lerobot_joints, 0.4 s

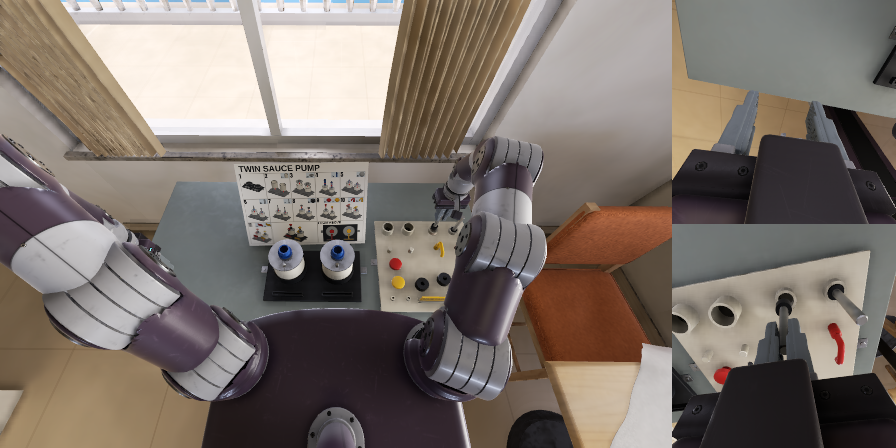R joints 20 55 19 69 -1 37 -20, 515 -356 107, 0 -1 -100, 0 -100 1, 11. L joints 53 25 17 112 0 27 -52, 274 466 215, -1 -1 -100, 2 -100 1, 54. Torso joints 811. Base. Head 0 58. Camera 12 0 864, 53 0 -85, 0 -100 0
{"right_j1.pos": 20.1, "right_j2.pos": 55.2, "right_j3.pos": 18.9, "right_j4.pos": 69.0, "right_j5.pos": -0.8, "right_j6.pos": 36.8, "right_j7.pos": -19.6, "right_grip.pos": 11, "left_j1.pos": 52.6, "left_j2.pos": 25.1, "left_j3.pos": 16.7, "left_j4.pos": 111.5, "left_j5.pos": 0.3, "left_j6.pos": 27.3, "left_j7.pos": -51.5, "left_grip.pos": 57, "t1.pos": 810.7, "forward.pos": 0.0, "left.pos": 0.0, "turn_left.pos": 0.0, "pan.pos": 0.1, "tilt.pos": 58.1}

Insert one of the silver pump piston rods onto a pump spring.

{"right_j1.pos": 12.6, "right_j2.pos": 43.1, "right_j3.pos": 23.0, "right_j4.pos": 81.0, "right_j5.pos": -0.8, "right_j6.pos": 33.2, "right_j7.pos": -12.1, "right_grip.pos": 0, "left_j1.pos": 52.6, "left_j2.pos": 25.1, "left_j3.pos": 16.7, "left_j4.pos": 111.5, "left_j5.pos": 0.4, "left_j6.pos": 27.3, "left_j7.pos": -51.5, "left_grip.pos": 57, "t1.pos": 810.7, "forward.pos": -0.1, "left.pos": 0.0, "turn_left.pos": 0.0, "pan.pos": 0.1, "tilt.pos": 58.1}
